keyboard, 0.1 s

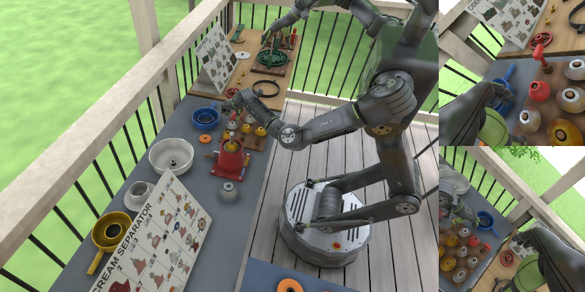R 254 574 1180, 1 100 -1, -99 1 14, 96, tips 15 -12 123, 21 106 124, 4 106 125, -13 107 122, -28 104 102. L 56 873 1040, 0 100 1, 53 1 -85, 65, tips 15 -7 125, 24 -87 125, 6 -87 125, -10 -40 66, -21 -39 59. Base. Camera 964, -1 72 69, 100 1 0

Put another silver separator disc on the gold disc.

L> f3 w2
